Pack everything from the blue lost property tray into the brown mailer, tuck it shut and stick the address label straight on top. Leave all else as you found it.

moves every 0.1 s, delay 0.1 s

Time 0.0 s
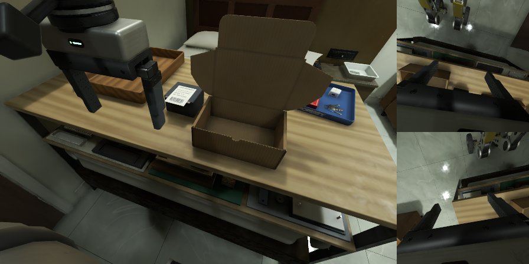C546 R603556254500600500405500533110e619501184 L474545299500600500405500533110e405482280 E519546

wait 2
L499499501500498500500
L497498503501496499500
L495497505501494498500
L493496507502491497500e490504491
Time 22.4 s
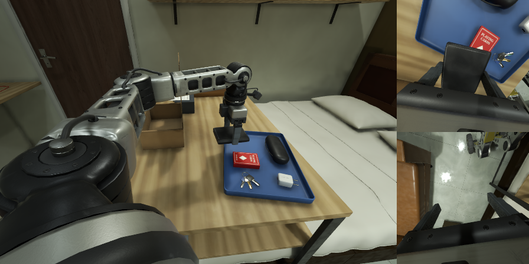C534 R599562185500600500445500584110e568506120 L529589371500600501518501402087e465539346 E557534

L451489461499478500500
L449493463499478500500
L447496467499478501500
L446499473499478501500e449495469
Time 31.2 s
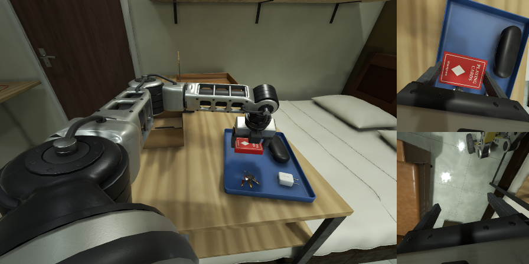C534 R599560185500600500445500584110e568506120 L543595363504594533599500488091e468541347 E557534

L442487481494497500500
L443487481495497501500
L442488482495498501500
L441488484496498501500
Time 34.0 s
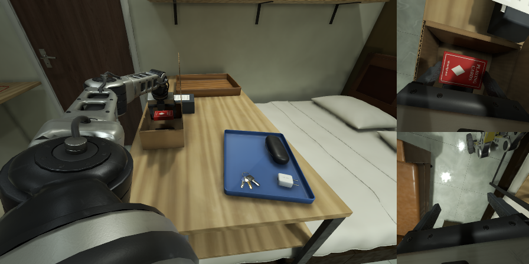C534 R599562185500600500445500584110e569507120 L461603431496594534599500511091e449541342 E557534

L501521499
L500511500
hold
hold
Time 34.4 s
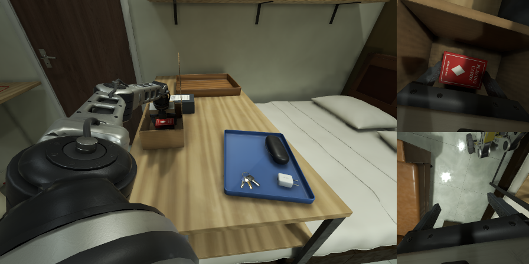C534 R599562185500600500445500584110e569506120 L461613431496594534599500511091e452544343 E557534

L500500500500500500513
hold
hold
hold
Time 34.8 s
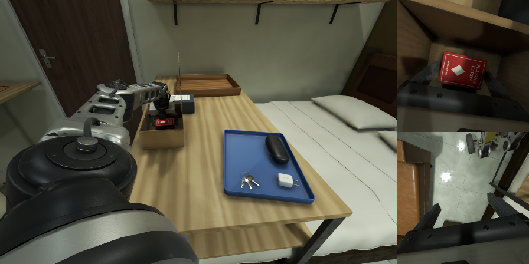C534 R599562185500600500445500584110e568506120 L461613431496594534599500511104e452544343 E557534

L500496500
L500476500
L500454499
L500445496500502500497
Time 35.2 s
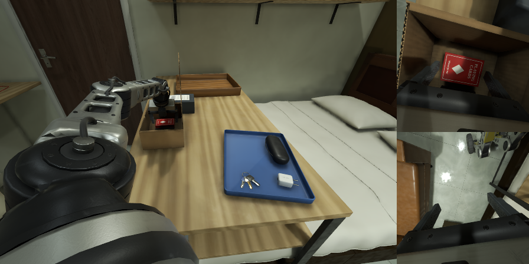C534 R599562185500600500445500584110e568506119 L461606431496594534599500511104e450542343 E557534

L500450491499505501487
L500464477497512503500
L501477461495520506484
L501489447494528508500e457493474
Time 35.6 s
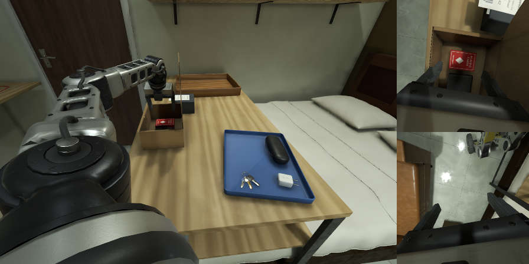C534 R599562185500600500445500584110e568506120 L461588424497595532600504498077e441536339 E557534

L502497439493533509491e458495471
L502502435492535509500e462496469
L502502434492536508496
L502502434492536507500
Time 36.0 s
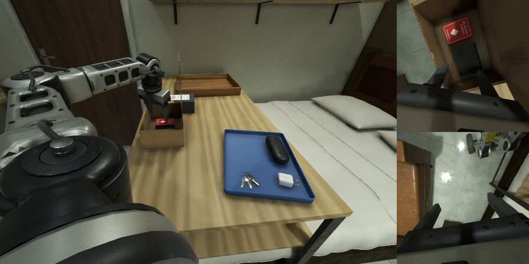C534 R599561185500600500445500584110e568506120 L462585399498597525587514452062e424533327 E557534

L502502434492536507500
L505502436493536506500
L509502439493536505500e484499476
L519501446493536505500
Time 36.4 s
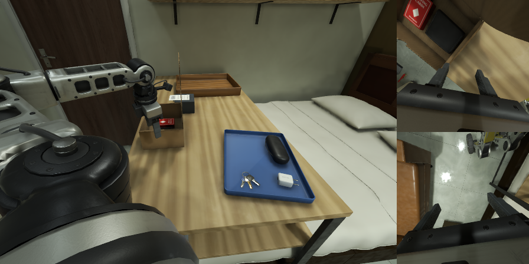C534 R599561185500600500445500584110e568506120 L463586372499599517550515415062e413530314 E557534

L530501454494536504500
L542501463494537504500
L551501471495537503500
L555502481495536503500
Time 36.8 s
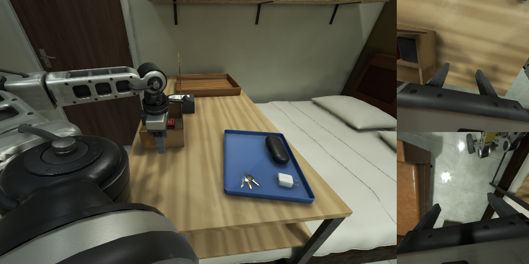C534 R599561185500600500445500584110e569506120 L477586354499600509498509400062e412530314 E557534

L557501491496536502500
L557500504496536502500
L555500514497536501500
L554502518498536501500
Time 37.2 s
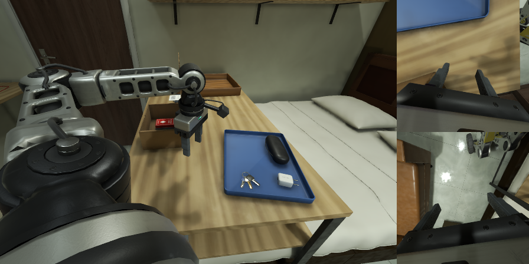C534 R599561185500600500445500584110e568506120 L501586352499600504447503415062e428533331 E557534

L553503515498535501500
L553504503499535500500
L552506489499536500500
L552508477500536500500e548504512
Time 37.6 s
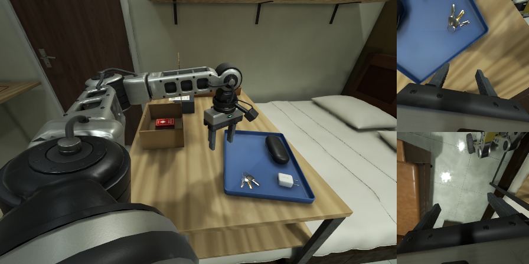C534 R599561185500600500445500584110e568506120 L524587356500600501412500453062e450538343 E557534

L550510471500534500500e546504508
L538514476500527499500
L524519483499518500500
L512515492500509500500
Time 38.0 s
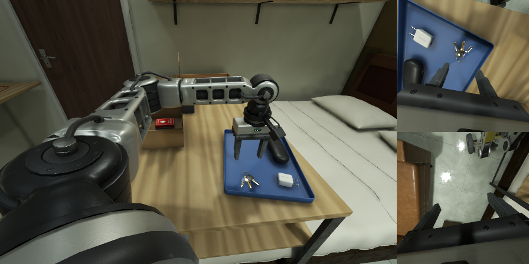C534 R599561185500600500445500584110e568506120 L542593345500600500400500496062e469541347 E557534

L506508496
hold
L500501499
hold
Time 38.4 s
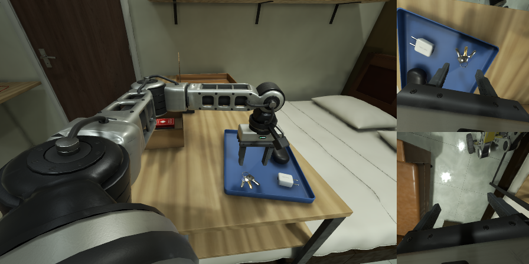C534 R599561185500600500445500584110e568506120 L545596344500600500400500501062e473542347 E557534

hold
L499516499500499500500
L499531498500497500500
L499534498
L500526499
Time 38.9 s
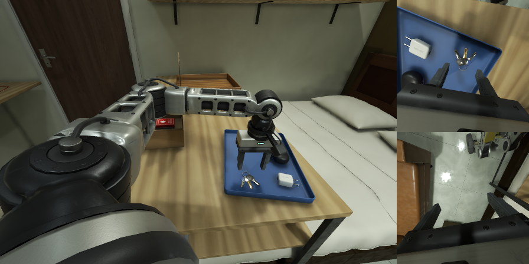C534 R599561185500600500445500584110e568506120 L544602343499600500400499499062e473545347 E557534

L500522500
L500519500500499499460
L500511500500499500460
L500503500500500500460
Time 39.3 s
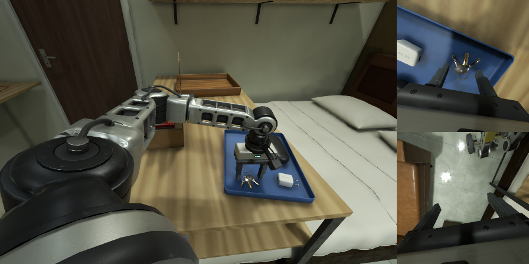C534 R599561185500600500445500584110e568506120 L544612343500600500400500498060e473548346 E557534

L500501500500500500490
L500501500500500500490
L500501500500500500490
L500500500
L500495500
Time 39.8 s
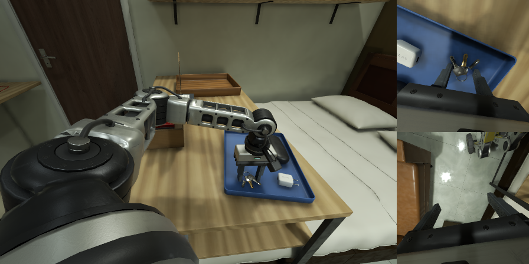C534 R599561185500600500445500584110e568506120 L544613343500600500400500497049e473548346 E557534

L500485500
L500465500
L500452500
L500465500
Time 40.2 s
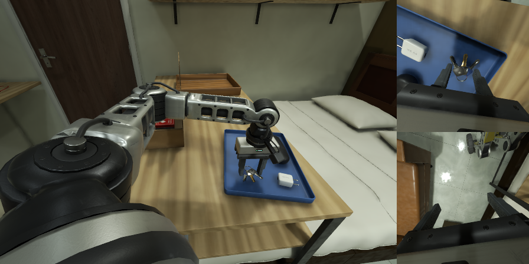C534 R599561185500600500445500584110e568506120 L544603343500600500400500498049e472546346 E557534

L500487500
hold
hold
L475494502
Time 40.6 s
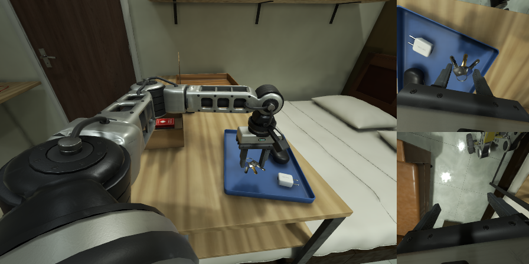C534 R599561185500600500445500584110e568506120 L544597343500600500400500497049e472543347 E557534

L450488503500499500500
L437485504
L437485504499499500500
L438485504
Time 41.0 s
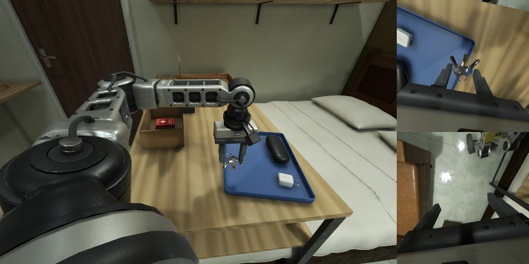C534 R599561185500600500445500584110e569506120 L524592344501600501400501497049e455540345 E557534

L438486504500499501500
L438487506500498501500
L438489509e449490462
L439493513
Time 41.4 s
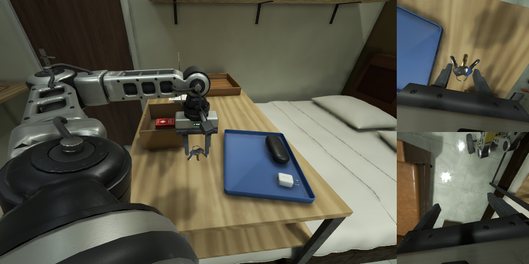C534 R599561185500600500445500584110e568506120 L498586347500600500400500494049e430533333 E557534

L441497517500499500500
L442499521500498501500
L445499525e480496472
L455500534500499501500e491500487
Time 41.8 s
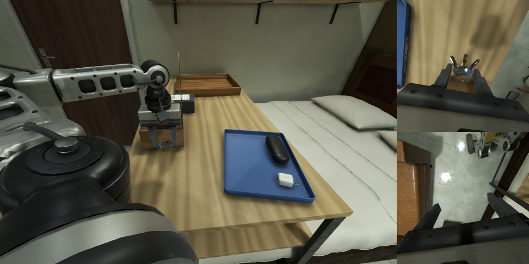C534 R599561185500600500445500584110e568506120 L473585354500600500400500493049e414530316 E557534

L467500543e502500503
L479500553500499501500e512503518
L487500559501498500500
L491500563
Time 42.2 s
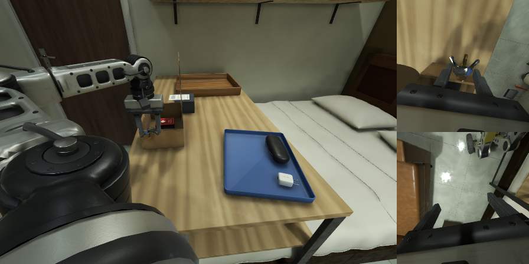C534 R599561185500600500445500584110e568506120 L460585374500600499400500491049e414530316 E557534

L493501562501499501500
L494505556501499501500
L495512548
L497523533
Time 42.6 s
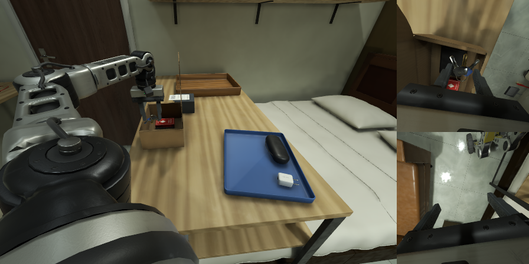C534 R599561185500600500445500584110e568506120 L456586398500600499401500489049e427533330 E557534

L500534518
L501539507
L501538502
L501530500
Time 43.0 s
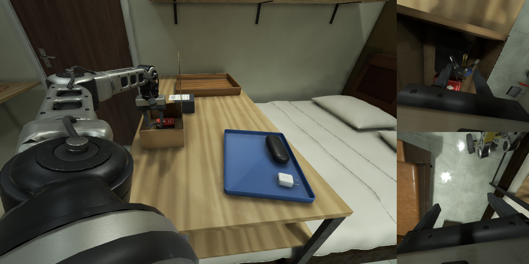C534 R599561185500600500445500584110e568506120 L455600405500600500401500489049e435535336 E557534

L501522500
L501511500
L501504500
hold
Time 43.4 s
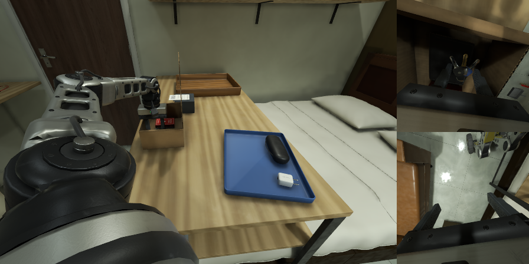C534 R599561185500600500445500584110e568506120 L456608405500600500401500489049e437537337 E557534

hold
L500499500500500500513
hold
hold
hold
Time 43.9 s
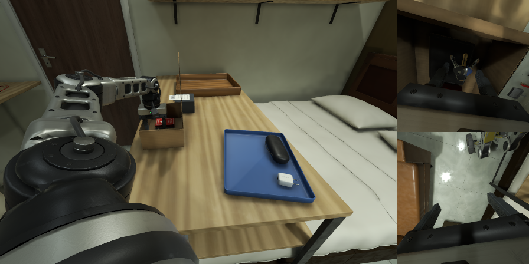C534 R599561185500600500445500584110e568506120 L456608405500600500401500489062e437537337 E557534

L500497500
L500478500
L500457499500499500500
L500451493500498500500
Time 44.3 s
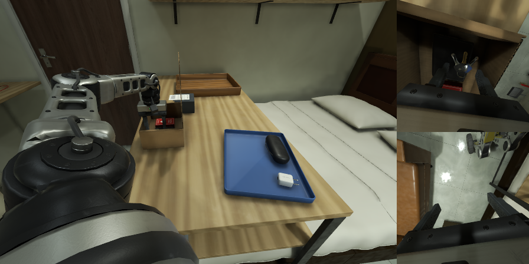C534 R599561185500600500445500584110e568506120 L456602405500600500401500489062e436536336 E557534

L502459484500497500496
L504473470499494500500e475494483
L506485456499491500500e469494475
L508495446500489500500e466494469
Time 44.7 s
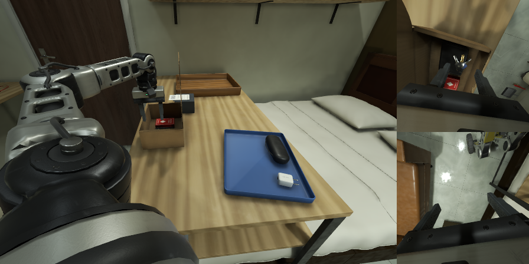C534 R599561185500600500445500584110e568506120 L457587396500600500402500483058e429533331 E557534

L509499442500488500500
L510501440499487499500
L511501441498487499497
L518501447499487499500e486496479
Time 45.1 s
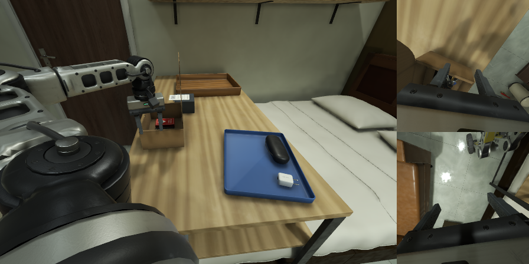C534 R599561185500600500445500584110e568506120 L461586371500600501406500465058e415530318 E557534

L528501455499487500497e494501492
L540501464499488500500
L549501472499488499500
L555501478499487499500
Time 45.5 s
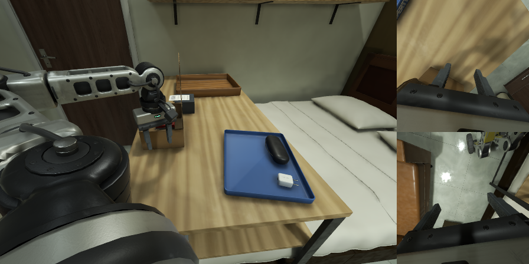C534 R599561185500600500445500584110e569506120 L474586354499600501414500449055e413530314 E557534

L557501482499487499500
L558501485499488499500
L558502488499488500500
L559503491499487500500
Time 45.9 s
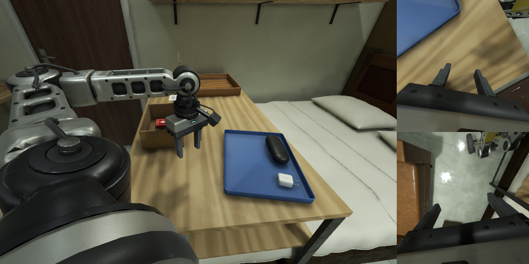C534 R599561185500600500445500584110e569506120 L498587347500600500425500434055e425532329 E557534

L560503493500487499500
L560503494500488499500
L560503495500488500500
L560503495500487500500
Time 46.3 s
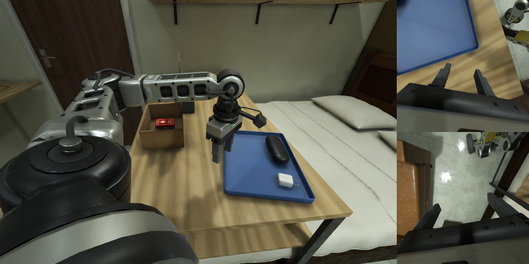C534 R599561185500600500445500584110e569506120 L524588344499600500438499421055e449538343 E557534

L560503495501487499500e559505509
L559503495501488499500
L559503496500488499500
L560503496500488499500
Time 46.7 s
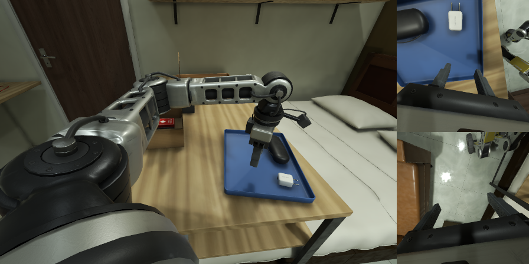C534 R599561185500600500445500584110e568506120 L549589342499600500454500411055e475541347 E557534

L557505496500488499500
L543510497501491499500
L526516499501494499500
L513514500
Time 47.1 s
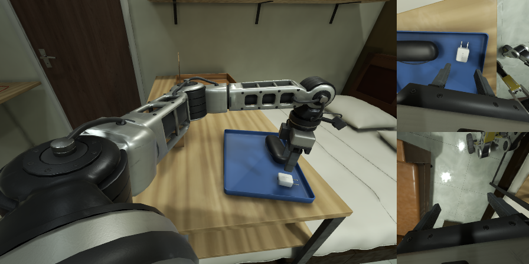C534 R599561185500600500445500584110e568506120 L570592340500600500468500405055e497543343 E557534

L506508500
L503503500500500500500
hold
hold
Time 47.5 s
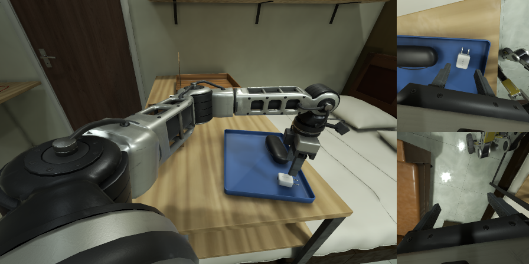C534 R599561185500600500445500584110e568506120 L573595340500600500470500405055e501544342 E557534

hold
L500515501
L501531501
L501534500500499500500
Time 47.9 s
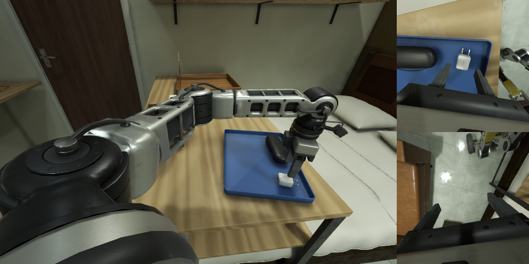C534 R599561185500600500445500584110e568506120 L573600340500600500470500405055e501545342 E557534

L500527500
L500522500
L500519500500500500460
L500511500500500500460
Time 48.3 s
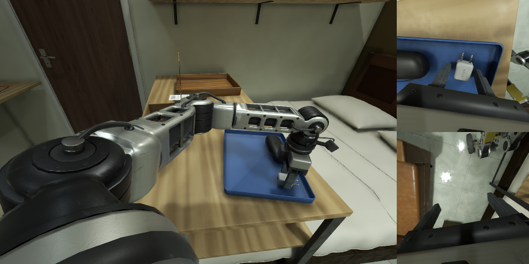C534 R599561185500600500445500584110e568506120 L573611340500600500471500404053e501551341 E557534

L500504500500500500472
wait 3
L500502500
L500497500
L500488500
L500466500
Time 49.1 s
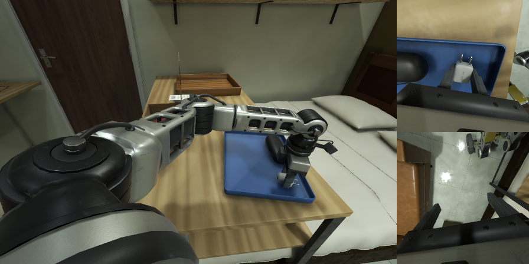C534 R599561185500600500445500584110e568506120 L573612340500600500471500404035e501551340 E557534

L500451499
L500463499
L499487500
hold
